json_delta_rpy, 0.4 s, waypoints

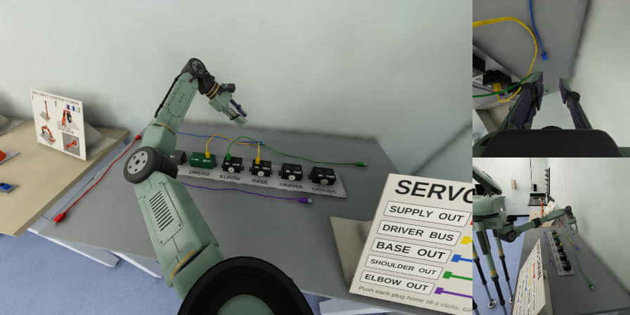R 847 61 146, 11 -69 -71, 93 -18 32, 30. Base. Camera 237 10 503, 71 9 -70, 12 -99 0

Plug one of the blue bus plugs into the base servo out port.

{"arm": {"position": {"x": 10.4, "y": -10.2, "z": -55.1}, "rotation": {"roll": -9.3, "pitch": 23.4, "yaw": 5.1}}}
